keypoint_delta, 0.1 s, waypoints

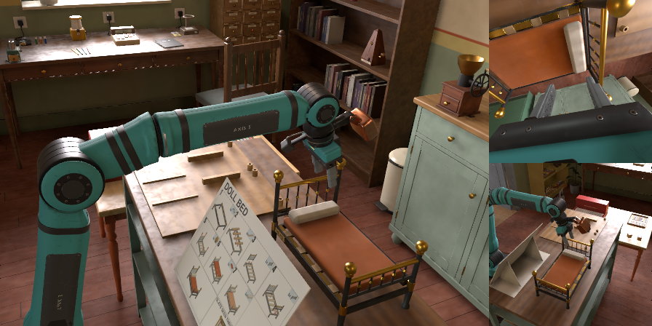R 229 621 1043, 23 95 20, -41 -9 91, 57. Base. Camera 889, 2 49 87, 100 -3 0

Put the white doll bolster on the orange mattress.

done
